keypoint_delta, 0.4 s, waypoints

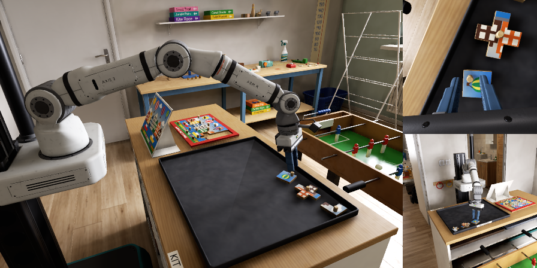R 290 478 734, 16 98 -13, -61 0 -79, 28. Base. Camera 536, -2 42 91, 100 5 0

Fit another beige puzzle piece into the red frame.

R499527501502500498500500499
